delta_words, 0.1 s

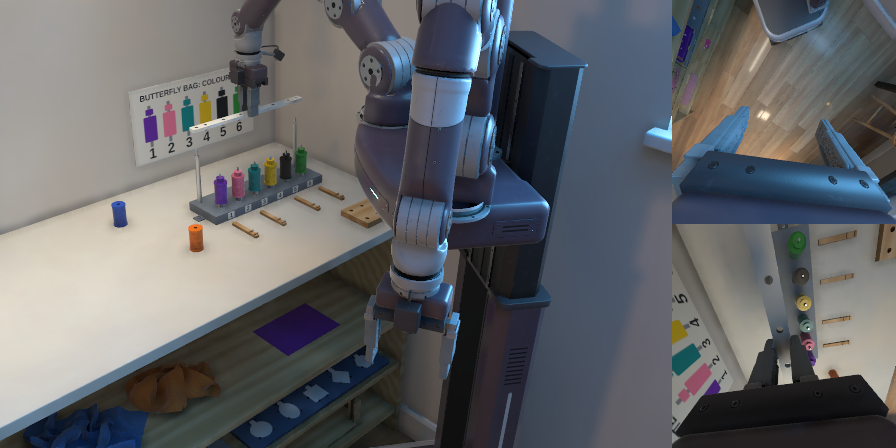R -198 671 1808, 0 100 0, 72 1 -70, 21. L 125 665 824, 0 100 1, 95 0 -32, 94. Base. Camera 1704, 2 48 88, 100 -4 0

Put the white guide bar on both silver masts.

R left 1 down 8 near 1 close 21 L right 0 tipaway 0 B500500500
